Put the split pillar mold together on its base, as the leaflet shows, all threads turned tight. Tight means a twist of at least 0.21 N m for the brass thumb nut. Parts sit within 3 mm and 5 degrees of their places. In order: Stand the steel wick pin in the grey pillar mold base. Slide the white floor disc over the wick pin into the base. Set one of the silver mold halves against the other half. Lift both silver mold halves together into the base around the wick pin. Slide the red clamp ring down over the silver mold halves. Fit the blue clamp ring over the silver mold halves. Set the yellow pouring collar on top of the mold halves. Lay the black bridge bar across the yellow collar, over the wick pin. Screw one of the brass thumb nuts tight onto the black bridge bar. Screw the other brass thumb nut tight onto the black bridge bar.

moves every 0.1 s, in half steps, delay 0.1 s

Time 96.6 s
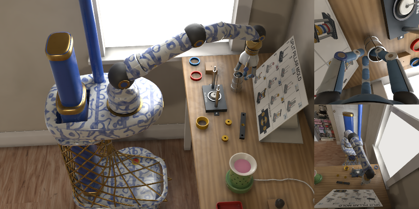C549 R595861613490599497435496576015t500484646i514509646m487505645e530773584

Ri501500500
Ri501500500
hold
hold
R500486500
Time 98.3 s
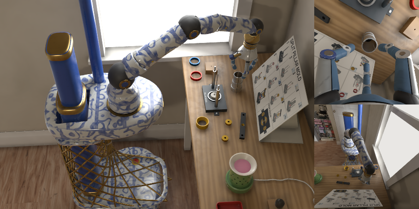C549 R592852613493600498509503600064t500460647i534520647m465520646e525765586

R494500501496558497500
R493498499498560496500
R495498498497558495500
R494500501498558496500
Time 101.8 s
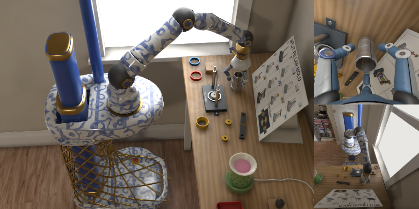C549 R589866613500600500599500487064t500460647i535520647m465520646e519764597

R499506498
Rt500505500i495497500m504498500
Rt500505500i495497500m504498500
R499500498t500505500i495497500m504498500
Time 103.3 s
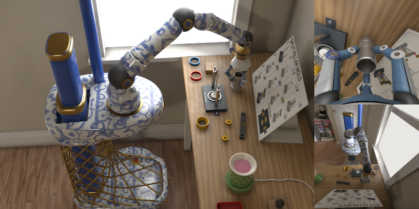C549 R588866613500600500599500487039t500473646i523513646m475515646e519764597

R500428500t500511496
R500410500503500496500
R500392500502500495500i486493494
R497382499502500495500
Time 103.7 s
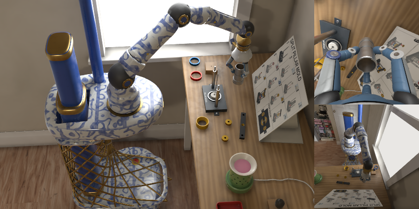C549 R589850613503600501599497487038t500473646i522512645m475515646e515757595

R495376498502500495500m515491494
R486380492502498492500
R466388480504496486500
R440408467505492484500
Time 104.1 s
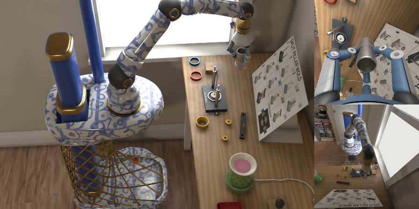C549 R587825612509600503599491488038t500473646i522513645m475514646e506746590

R415434453503490485500
R402470447500488496500
R401506445493488513500
R419544453490490524500
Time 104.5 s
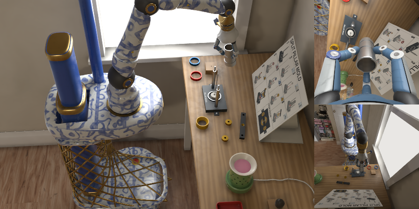C549 R569814602517598506599484495038t500473646i522513645m475514646e485730579

R452586471491494521500
R480612488494496515500
R494622497497498511500
R497610499497500506500
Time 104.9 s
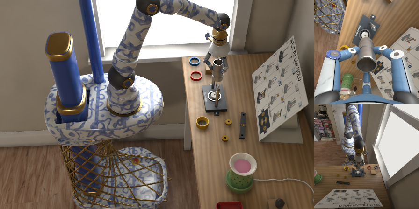C549 R560833597504600501600496500038t500473646i522513645m475514646e486731579

R499594498497500504500e547530531
R500578500499500503500e540528526
R500556500
R499536498501500502500
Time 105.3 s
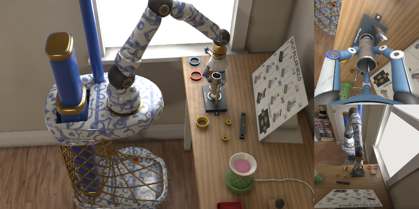C549 R560853597500600500600500500038t500473646i522513645m475514646e497737585

Ri486494495
R500502500500500500500
hold
Ri486493494
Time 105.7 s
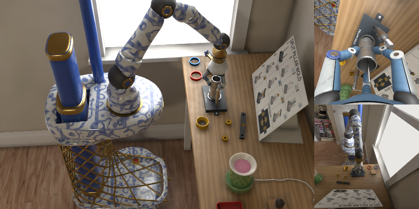C549 R559856596500600500600500500038t500473646i522513646m475514646e499739586

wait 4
R500502500
R501504497
R501506497m515491493
R501506497502500499500
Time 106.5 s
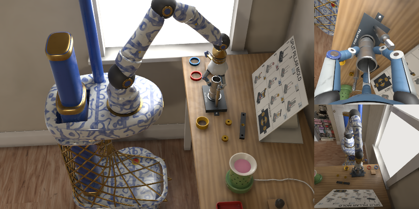C549 R560856596500600500600500500038t500473646i522513646m475514646e500740586

R501508497
R501510497
R499510498
R500510500
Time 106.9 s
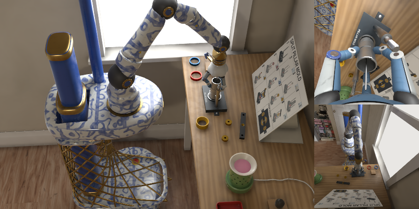C549 R560859596500600501600500500038t500473646i522513646m475514646e501740586

R500510500
R500510500
R499508498
hold
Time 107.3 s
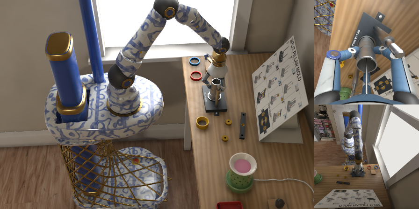C549 R560861596500600501600500500038t500473646i522513646m475514645e502741586

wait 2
Rt500507498i491496497m510494496
Rt500502499i498499499m502499499
Rt500499500i501500500m499500500
Rt500499500i501501500m499501500
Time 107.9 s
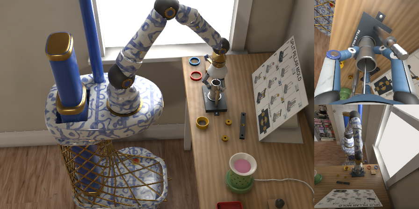C549 R560861596500600501600500500040t500472646i523513646m474515646e502741586

Rt500498500i501501500m499501500
Rt500498500i502501500m498501500
Rt500493500i508505500m494503500
Rt500493500
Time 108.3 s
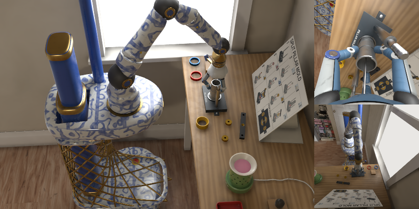C549 R560861596500600501600500500044t500470646i525514646m473516646e502741586

hold
Rt500497500m498501500
Rm499501501
hold
R500500500
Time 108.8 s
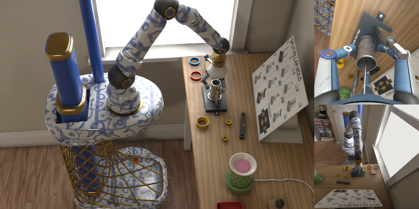C549 R560861596500600500600500500060t500462646i532519646m467519647e502741586

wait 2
R500482500499500498500t500495501i504502501m496502500
R500460500501500497500t500491501i508504501m493504500
R497436499502500495500i507504500
R499418498502500495500
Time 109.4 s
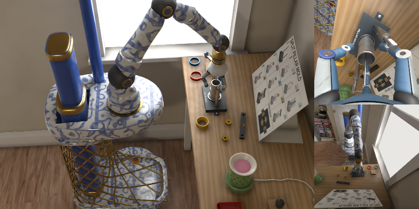C549 R560855596502600501600498499070t500456647i537521647m463521647e500740586

R500400500502500495500
R499388503502500495500
R492384514501492490500
R482394533503482485500
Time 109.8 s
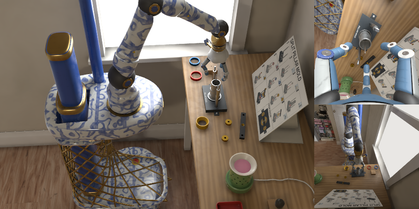C549 R560834596507600502600493500076t500454647i540523646m460523647e488732580

R467434564506466478500
R452476591507452476500
R447514602505446479500
R449536601501448486500
